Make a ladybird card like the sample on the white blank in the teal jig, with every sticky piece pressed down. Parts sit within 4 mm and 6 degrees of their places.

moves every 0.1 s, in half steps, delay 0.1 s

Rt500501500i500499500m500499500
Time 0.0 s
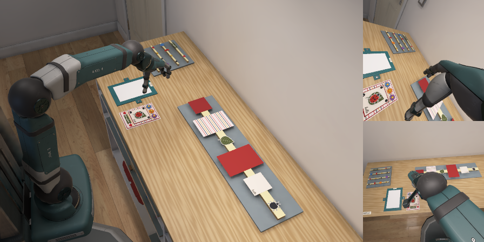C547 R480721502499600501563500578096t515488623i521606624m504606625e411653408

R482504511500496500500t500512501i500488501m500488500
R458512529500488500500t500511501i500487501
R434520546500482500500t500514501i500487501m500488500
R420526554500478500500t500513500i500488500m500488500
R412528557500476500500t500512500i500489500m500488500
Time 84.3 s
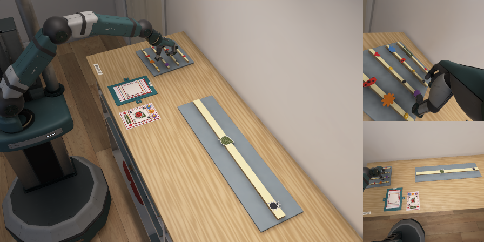C547 R487758590501600500585499553030t515516607i516578608m506544575e392680526

R500500500
B503500500
B510500501
B519500501
B527500501
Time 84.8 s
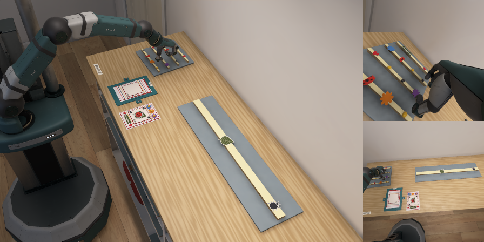C547 R489758587501600500585499553030t515516607i516578608m506544575e394680523

B533500502
B539500502
B546500503
B552500503
B558500503
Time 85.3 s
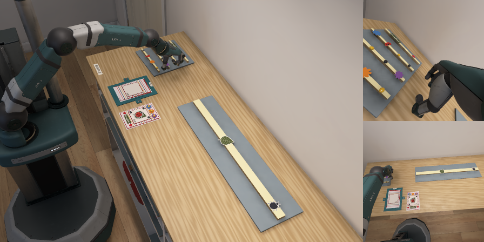C547 R498758568501600500584499554030t515516607i516578608m506544575e403680503

B562500503
B565500504
B569500504
B571500504
B573500504
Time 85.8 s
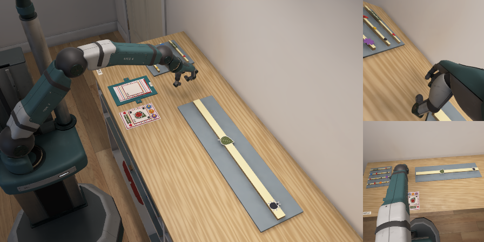C547 R512758538501600501584499555030t515516607i516578608m506544575e419680472

B573500504
B572500504
B571500504
B570500504
B567500504
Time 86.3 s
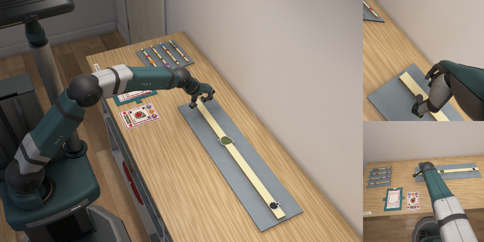C547 R529758505501600501583499556030t515516607i516578608m506544575e436680438

B564500503
B559500503
B554500503
B548500503
B543500502
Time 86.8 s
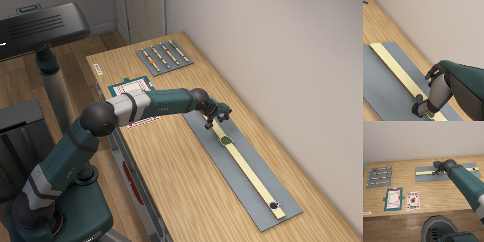C547 R542758480501600501582499557030t515516607i516578608m506544575e450680412

B536500502
B529500502
B522500501
B514500501
B507500500
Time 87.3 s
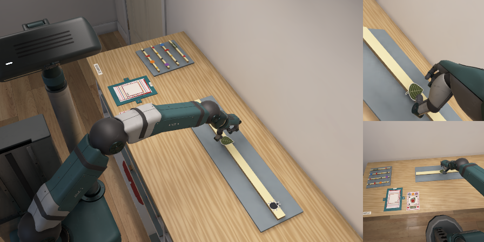C547 R548758468501600501582499557030t515516607i516578608m506544575e457680399

hold
hold
hold
R496522501 B500500500
R495542504502500499500
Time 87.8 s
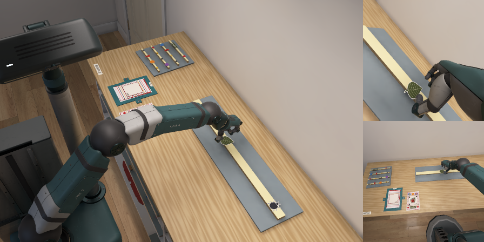C547 R548760468501600501582499557030t515516607i516578608m506544575e457681399

R497546503
R498534501
R498520499
hold
hold
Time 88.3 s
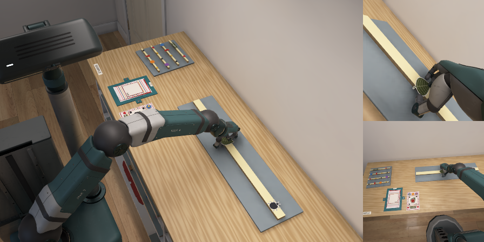C547 R547768468501600501582498557030t515516607i516578608m506544575e458682400

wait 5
R502498499t501504499i501495500
hold
Ri501495500
Ri500499500
Rt500503499i500498499m500500497
hold
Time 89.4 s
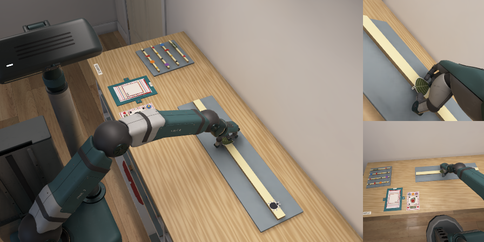C547 R548767468501600501582498557025t516519607i517574608m506544574e458683400

Ri500497499m500500497
Rm500500497
Rm500500497
Rm500500497
R500500500499498498500
R500498500501498496500m500500497
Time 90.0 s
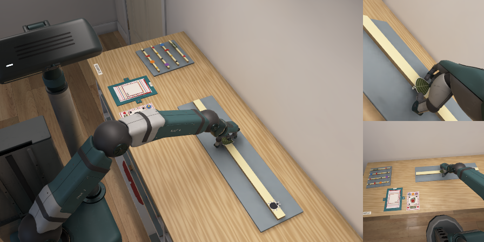C547 R548767468501600501582498557024t516519606i516574608m506544569e458682400

R498496499505500494500
R498496499506500492500
R498498499504500493500
R500498500
R500496500
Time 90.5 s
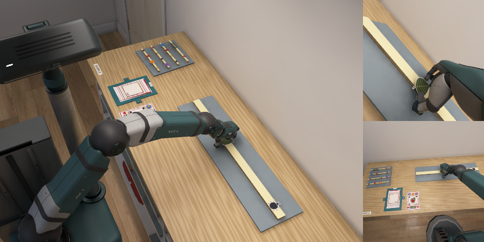C547 R548767468507600504581492558023t516520606i516574608m506544566e457680399

R500494500495500506500
R500488500493500510500
R495472497494500508500
R482458489
R456464471
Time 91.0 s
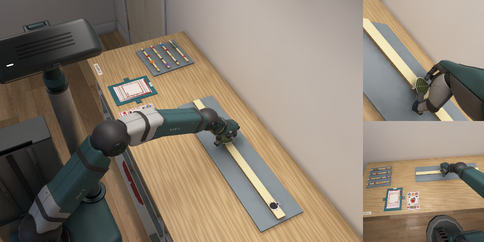C547 R547762468502600501581498558023t516520606i516574608m506544566e456679399

R431482456
R415494445
R410498441
R407498439
R406500440499500502500
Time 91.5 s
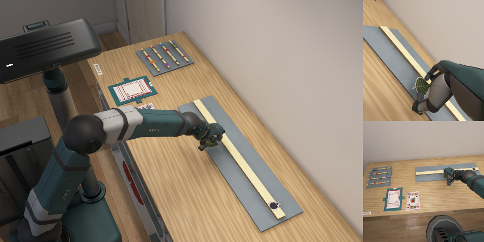C547 R527759454503600501581497558023t516520606i516574608m506544566e439664387

R408500441
R413500444499498502500
R425498451
R441500461
R467500478
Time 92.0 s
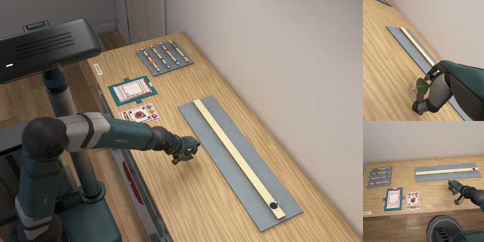C547 R505758440502600501581497559023t516520606i516574608m506544566e423655376

R490500493
hold
hold
hold
B496500500
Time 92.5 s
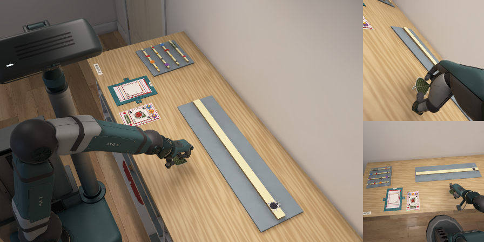C547 R502758438502600501581498559023t516520606i516574608m506544566e422655375

B488500500
B479500500
B470500500
B462500500
B455500499
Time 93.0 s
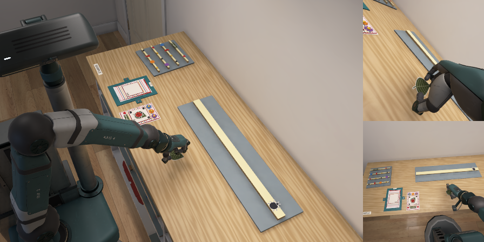C547 R498758447501600501581498559023t516520606i516574608m506544566e416655386

B449500499
B443500500
B437500500
B434500500
B431500500
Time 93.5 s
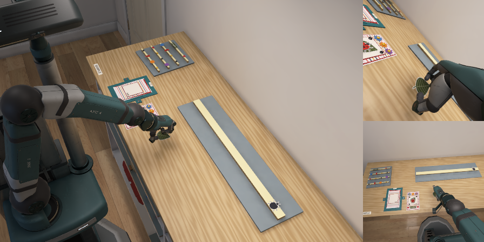C547 R483758473502600501581498559023t516520606i516574608m506544566e402655414

B429500500
B428500500
B429500500
B430500500
B433500500
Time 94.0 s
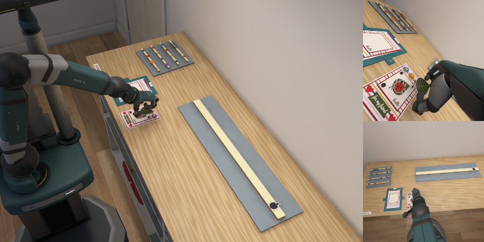C547 R465758507502600501581498559023t516520606i516574608m506544566e384655447

B437500500
B442500500
B448500500
B454500500
B460500500
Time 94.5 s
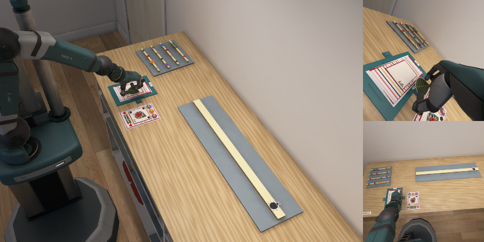C547 R450758535502600501581498559023t516520606i516574608m506544566e369655474

B468500500
B477500500
B486500500
hold
hold
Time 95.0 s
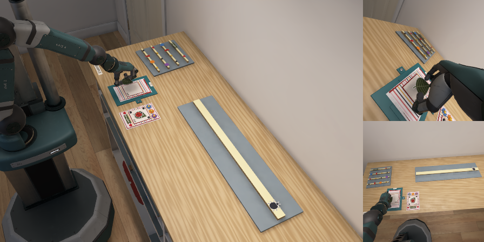C547 R444758546502600501581498559023t516520606i516574608m506544566e364655483

hold
R514520498500502500500 B499500500
R527538499500504500500
R527542499500504500500
R518534497502504499500
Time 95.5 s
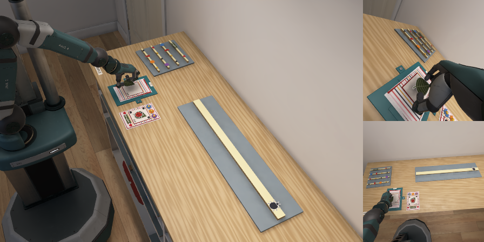C547 R448764546501600501582499557023t516520606i516574608m506544566e369657487

R510526497
R506524498
hold
R500504500
Rt500501500i500499499m500500502
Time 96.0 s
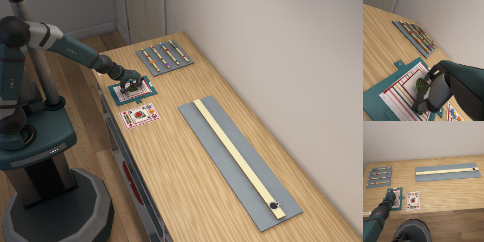C547 R450769546502600501583498556023t516520606i516574608m506544566e373658489

R500500500t500499500i500501500m500500506
Rt500498500i500502500m500499507
Rt499498500m500500506
R500496500t500498500i500502500
R500494500
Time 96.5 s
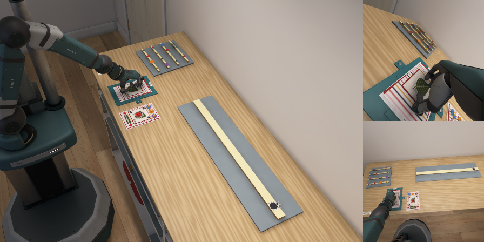C547 R450769546502600501583498556026t516518606i516575607m506543573e373658489

hold
hold
Rt500499500
hold
hold
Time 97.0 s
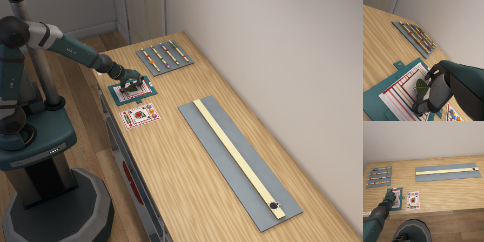C547 R450769546502600501583498556027t516517606i516576607m506543574e372658489

R500502500499500502500
R499504498497500505500
R501504498502506506500
R503500495508514506500
R503500495510518505500
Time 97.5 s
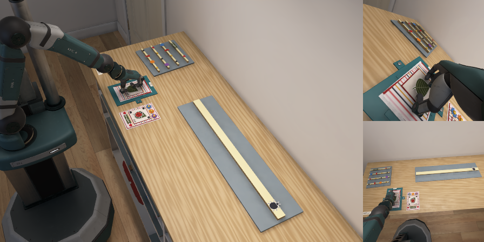C547 R450769545498600503585500552028t516517607i516576607m506543574e373659489

R501500496510516505500t500501500
R501500498505510503500
R500498500502504501500
R500496500
R500494500
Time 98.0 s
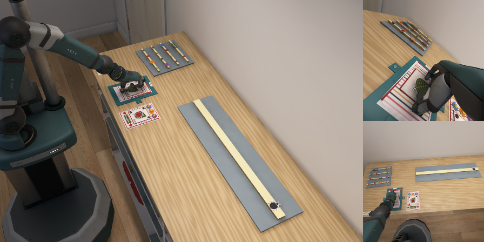C547 R450769545496600508589500545027t516518607i516576607m506543574e373658488

R499494498
hold
hold
hold
R495500506500498500500
R493500510500496500500
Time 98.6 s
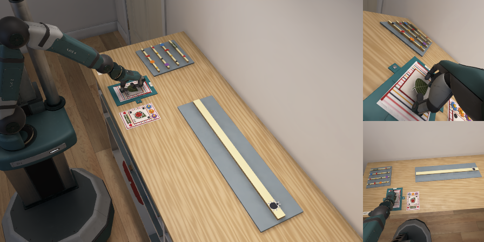C547 R450768545496600508589500545027t516518607i516576607m506543574e372658488

R490500509
R488500503500498500500
R485500498
R486500494
R487498491
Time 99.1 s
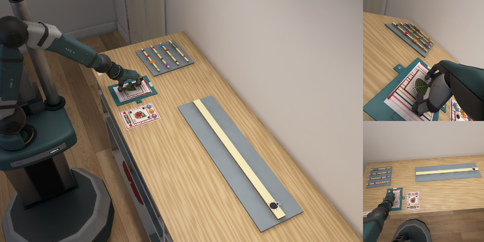C547 R447768546496600508588500547027t516518607i516576607m506543574e371658488

R490500488
R499500488500502500500
R507500490
R510500493500502500500
R512500499500502500500
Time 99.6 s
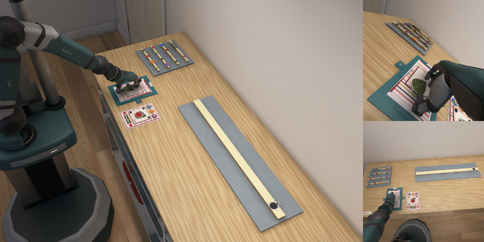C547 R446768543496600507589500546027t516518607i516576607m506543574e370657487

R514498504
R513500509
R513500509
R511500509
hold
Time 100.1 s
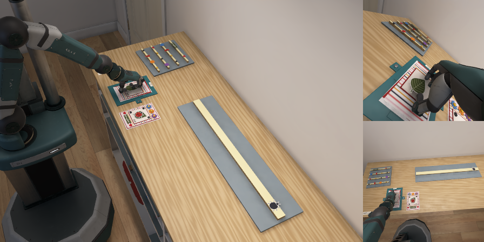C547 R450768545496600508589500545027t516518607i516576607m506543574e373658488

R502500501
hold
hold
hold
R505500496
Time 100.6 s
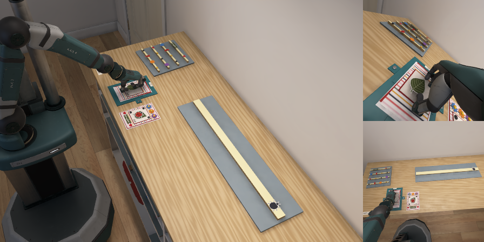C547 R450768545496600508589500545027t516518607i516576607m506543574e373658488

R510500493500502500500
R512500490502504499500
R512498490502504499500
R511498488500504500500
R511500488
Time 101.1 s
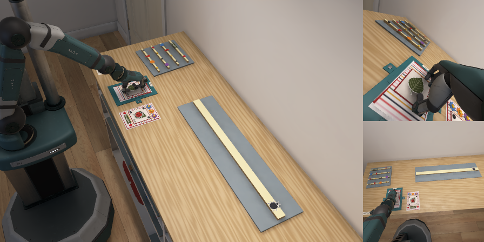C547 R453768544496600508590500543027t516518607i516576607m506543574e374659488

R504500486500502500500
R496500487500502500500
R492500486500502500500
R492500486
R491500490
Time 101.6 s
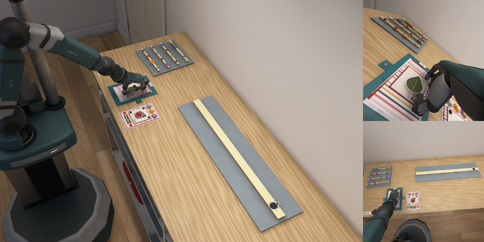C547 R453768540497600508591500541027t516518607i516576607m506543574e373658487

R488500495
R488500501500498500500
R487500506
R488500508500498500500
R486500508500496500500
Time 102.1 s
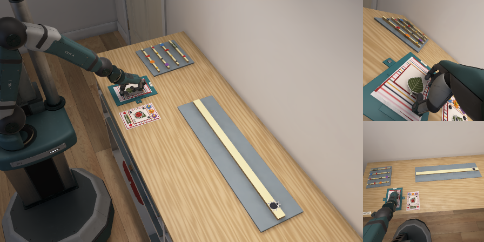C547 R450768540496600508591500542027t516518607i516576607m506543574e371657486

R486498510500496500500
R488498510500496500500
R493500510
R499500511500498500500
R506500513
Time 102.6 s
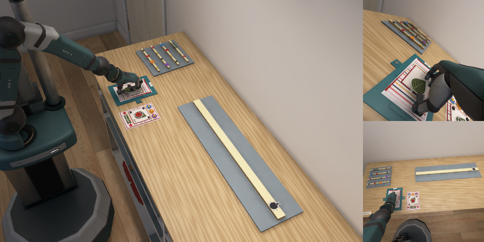C547 R447768542496600508589500545027t516518607i516576607m506543574e370657486

R510500512
R511500509
R511500509
hold
hold
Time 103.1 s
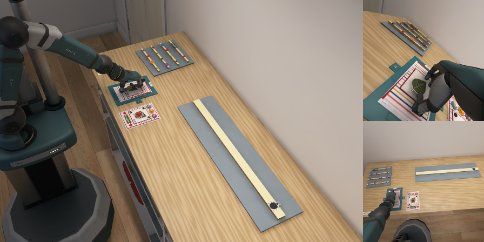C547 R450768545496600508589500545027t516518607i516576607m506543574e372658488

hold
B499500499
B491500489
B478501472
B466501458
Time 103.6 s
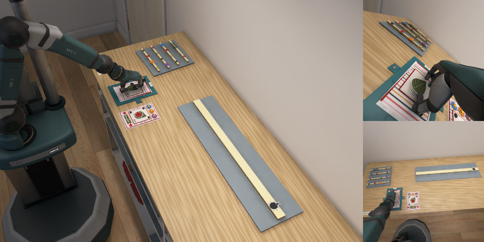C547 R450768544496600508591500542027t516518607i516576607m506543574e371658490

R500500500 B464501457
B472501466
R501500498 B487500482
R500498500
hold
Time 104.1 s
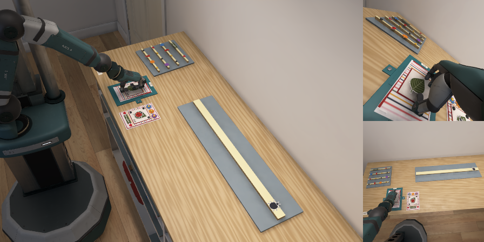C547 R451768544497600508595500533027t516518607i516576607m506543574e366658498

R500500500
hold
hold
hold
hold
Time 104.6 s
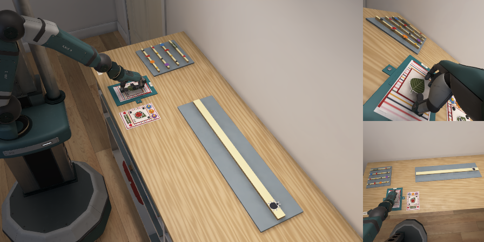C547 R451768544497600508594500533027t516518607i516576607m506543574e366658498

R505500496
R510500491500502500500
R511500488500504500500
R509498487500504500500
R504498486
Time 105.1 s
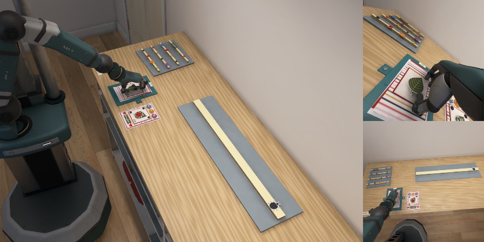C547 R453768542497600508595500531027t516518607i516576607m506543574e367658497

R496500487500502500500
R492500486500502500500
R490500486500502500500
R489500491
R487500498
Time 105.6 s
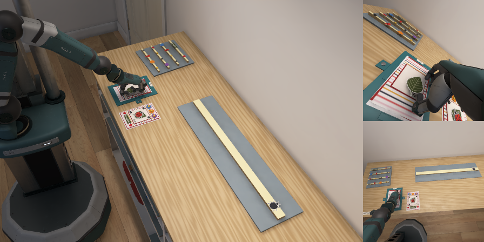C547 R451768539498600508596500529027t516518607i516576607m506543574e365658496

R487500504500498500500
R488500508500496500500
R489500512
R489498514500496500500
R493498512
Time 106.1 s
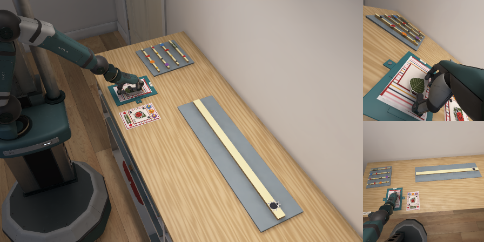C547 R448768541497600508595500532027t516518607i516576607m506543574e364657496

R500500513500498500500
R506500513500498500500
R510500512
R511500509
R511500509
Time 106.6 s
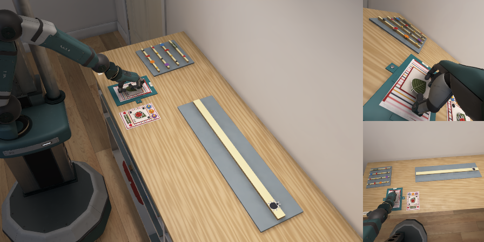C547 R449768544497600508594500533027t516518607i516576607m506543574e365658497

hold
hold
hold
Rt500501500i500499500
R498498499t500503499i500497499m500500498
R496498499t500501500i500499500m500500501
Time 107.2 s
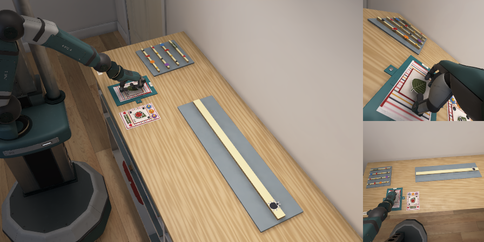C547 R450768544497600508594500533025t516519606i516575607m506543574e366658498

R493498498t500502500i500498500m500500499
Rt501503501i501496501m500500501
R496500499t501504500
R496500499500498500500i501495500
R493500498t501508500i500495500
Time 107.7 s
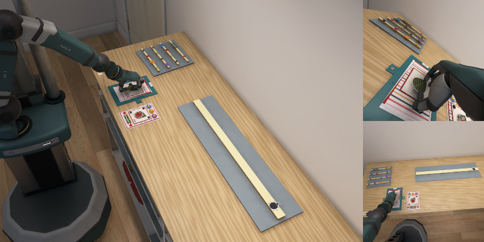C547 R449768544497600508594500534019t517523606i517570608m506543574e365658497

R493500498500500500500t500503500i500495500
R495500497t501507500i500495500
R495500497t500503500i500495500
R495500497t500501500
R496500499t500501500i500497500
